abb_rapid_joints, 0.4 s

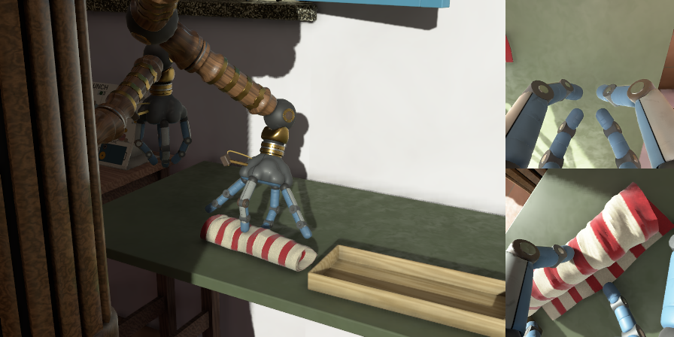R joints -49 73 124 75 -92 -75 -25, 567 -90 50, -40 3 -92, 91 -7 -40, 68, tips 0 -44 179, 144 0 159, 0 43 179, -143 0 161. L joints -21 19 26 99 -9 -116 -56, 645 236 159, 0 0 -100, -66 75 0, 35, tips 0 27 179, 27 0 179, 0 -27 179, -28 0 179. Torso joints 536. Base. Camera -720 -799 675, 83 46 -31, 48 -88 -1
T_ROB_R: MoveAbsJ [-48.9,73.3,124.1,75.4,-91.7,-74.7,-25.3], vmax, fine, tool0;
T_ROB_R: g_MoveTo 67.8;
T_ROB_R: Set_thumb [0.0,-44.2,179.1];
T_ROB_R: Set_index [144.3,0.0,159.2];
T_ROB_R: Set_middle [0.3,43.3,178.6];
T_ROB_R: Set_ring [-142.6,0.3,160.6];
T_ROB_L: MoveAbsJ [-21.5,18.6,25.9,99.3,-9.0,-115.6,-56.2], vmax, fine, tool0;
T_ROB_L: g_MoveTo 35.1;
T_ROB_L: Set_thumb [0.0,27.4,179.0];
T_ROB_L: Set_index [27.1,-0.2,178.8];
T_ROB_L: Set_middle [0.0,-27.4,178.6];
T_ROB_L: Set_ring [-27.5,-0.3,178.9];
Set_torso [535.7];
Set_base [0.0,0.0,0.0];

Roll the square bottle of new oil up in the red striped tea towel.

T_ROB_R: MoveAbsJ [-60.7,77.2,128.5,96.6,-74.1,-59.4,-39.9], vmax, fine, tool0;
T_ROB_R: g_MoveTo 79.8;
T_ROB_R: Set_thumb [0.0,-50.1,179.0];
T_ROB_R: Set_index [146.3,0.0,157.8];
T_ROB_R: Set_middle [0.3,49.4,178.7];
T_ROB_R: Set_ring [-147.1,0.3,156.2];
T_ROB_L: MoveAbsJ [-21.5,18.6,25.9,99.2,-9.0,-115.5,-56.2], vmax, fine, tool0;
T_ROB_L: g_MoveTo 35.0;
T_ROB_L: Set_thumb [0.0,26.9,178.9];
T_ROB_L: Set_index [27.8,-0.3,178.6];
T_ROB_L: Set_middle [0.1,-27.5,178.5];
T_ROB_L: Set_ring [-27.7,-0.4,178.8];
